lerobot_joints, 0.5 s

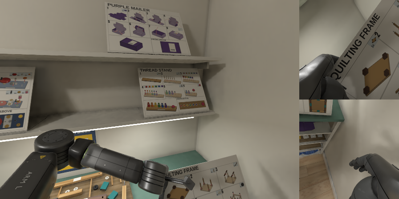R joints 119 101 -112 137 -105 83 -133, 277 -377 204, -25 4 -97, 95 -16 -26, 96, tips 15 -12 123, 21 106 124, 4 106 125, -13 107 122, -28 104 102. L joints 99 43 -105 122 45 -81 97, 475 154 205, 14 3 -99, -97 -18 -14, 96, tips 15 12 123, 24 -106 124, 6 -106 125, -10 -41 66, -22 -39 60. Torso joints 365. Base. Head 24 13. Camera 77 38 670, 89 39 -22, 40 -91 0
{"right_j1.pos": 118.7, "right_j2.pos": 101.3, "right_j3.pos": -112.1, "right_j4.pos": 137.3, "right_j5.pos": -105.4, "right_j6.pos": 82.6, "right_j7.pos": -133.2, "right_grip.pos": 100, "right_thumb_x.pos": 15.0, "right_thumb_y.pos": -12.1, "right_thumb_z.pos": 123.1, "right_index_x.pos": 21.1, "right_index_y.pos": 105.7, "right_index_z.pos": 124.2, "right_middle_x.pos": 4.0, "right_middle_y.pos": 106.3, "right_middle_z.pos": 125.3, "right_ring_x.pos": -12.5, "right_ring_y.pos": 106.7, "right_ring_z.pos": 121.6, "right_little_x.pos": -28.1, "right_little_y.pos": 104.4, "right_little_z.pos": 102.2, "left_j1.pos": 99.4, "left_j2.pos": 42.9, "left_j3.pos": -105.3, "left_j4.pos": 121.9, "left_j5.pos": 44.9, "left_j6.pos": -81.0, "left_j7.pos": 96.8, "left_grip.pos": 100, "left_thumb_x.pos": 15.1, "left_thumb_y.pos": 12.3, "left_thumb_z.pos": 123.0, "left_index_x.pos": 23.8, "left_index_y.pos": -105.7, "left_index_z.pos": 124.3, "left_middle_x.pos": 5.9, "left_middle_y.pos": -106.2, "left_middle_z.pos": 125.3, "left_ring_x.pos": -10.2, "left_ring_y.pos": -40.7, "left_ring_z.pos": 65.7, "left_little_x.pos": -21.7, "left_little_y.pos": -38.9, "left_little_z.pos": 60.1, "t1.pos": 364.8, "forward.pos": 0.0, "left.pos": 0.0, "turn_left.pos": 0.0, "pan.pos": 23.9, "tilt.pos": 12.6}

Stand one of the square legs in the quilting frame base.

{"right_j1.pos": 118.7, "right_j2.pos": 101.3, "right_j3.pos": -112.1, "right_j4.pos": 137.3, "right_j5.pos": -105.4, "right_j6.pos": 82.6, "right_j7.pos": -133.2, "right_grip.pos": 100, "right_thumb_x.pos": 14.9, "right_thumb_y.pos": -12.0, "right_thumb_z.pos": 123.1, "right_index_x.pos": 21.1, "right_index_y.pos": 105.6, "right_index_z.pos": 124.3, "right_middle_x.pos": 3.9, "right_middle_y.pos": 106.3, "right_middle_z.pos": 125.3, "right_ring_x.pos": -12.6, "right_ring_y.pos": 106.7, "right_ring_z.pos": 121.6, "right_little_x.pos": -28.2, "right_little_y.pos": 104.3, "right_little_z.pos": 102.2, "left_j1.pos": 99.4, "left_j2.pos": 42.9, "left_j3.pos": -105.3, "left_j4.pos": 121.9, "left_j5.pos": 45.0, "left_j6.pos": -81.0, "left_j7.pos": 96.7, "left_grip.pos": 100, "left_thumb_x.pos": 15.0, "left_thumb_y.pos": 12.0, "left_thumb_z.pos": 123.1, "left_index_x.pos": 23.9, "left_index_y.pos": -105.6, "left_index_z.pos": 124.3, "left_middle_x.pos": 5.5, "left_middle_y.pos": -106.2, "left_middle_z.pos": 125.3, "left_ring_x.pos": -10.2, "left_ring_y.pos": -39.7, "left_ring_z.pos": 66.7, "left_little_x.pos": -21.2, "left_little_y.pos": -39.2, "left_little_z.pos": 59.9, "t1.pos": 364.8, "forward.pos": 14.4, "left.pos": -15.2, "turn_left.pos": -1.1, "pan.pos": 23.9, "tilt.pos": 12.6}
